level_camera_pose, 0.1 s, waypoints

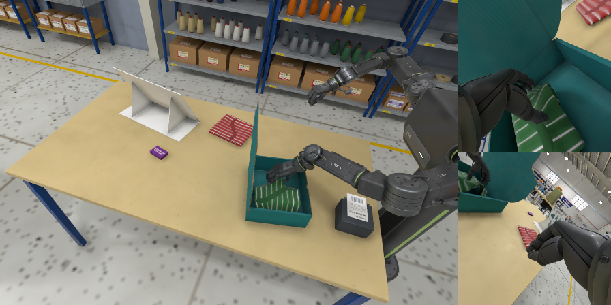R 465 702 1047, -30 95 -8, -92 -31 -24, 0, tips 11 34 104, 18 41 105, 3 41 105, -11 42 102, -23 44 92. L 261 810 644, -3 100 0, 100 3 -9, 60, tips 10 -6 106, 18 -78 106, 4 -78 105, -11 -75 102, -23 -76 91. Base. Camera 906, 5 72 69, 100 -7 0
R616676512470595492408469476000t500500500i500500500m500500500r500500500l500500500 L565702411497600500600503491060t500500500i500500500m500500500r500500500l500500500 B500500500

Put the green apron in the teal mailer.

R616675512470595491409469475000t499503499i500497499m500499500r500501500 L566716419497600500599503490046t502472496i499518500m500509499 B501500500
